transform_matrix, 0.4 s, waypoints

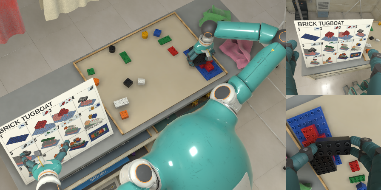R 340 -400 93, 1 1 -100, 42 91 1, 57, tips 0 -37 145, 12 37 146, -12 37 147. L 327 426 380, 73 -37 -58, -38 -92 11, 126, tips 0 75 145, 12 -74 147, -12 -74 147. Base. Camera -225 591 1720, 32 -36 -87, -68 -73 5
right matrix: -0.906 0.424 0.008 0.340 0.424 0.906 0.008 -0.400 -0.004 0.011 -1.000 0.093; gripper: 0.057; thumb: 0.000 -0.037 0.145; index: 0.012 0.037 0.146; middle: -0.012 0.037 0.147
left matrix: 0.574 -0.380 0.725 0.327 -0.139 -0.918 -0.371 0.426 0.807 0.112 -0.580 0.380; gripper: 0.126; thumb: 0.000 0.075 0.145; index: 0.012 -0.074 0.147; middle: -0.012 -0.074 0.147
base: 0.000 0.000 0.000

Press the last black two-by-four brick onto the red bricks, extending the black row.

right matrix: -0.983 0.182 0.004 0.316 0.182 0.983 0.007 -0.446 -0.003 0.007 -1.000 0.089; gripper: 0.043; thumb: 0.000 -0.007 0.136; index: 0.012 0.012 0.141; middle: -0.012 0.012 0.141
left matrix: 0.575 -0.380 0.725 0.328 -0.140 -0.918 -0.370 0.426 0.806 0.111 -0.581 0.379
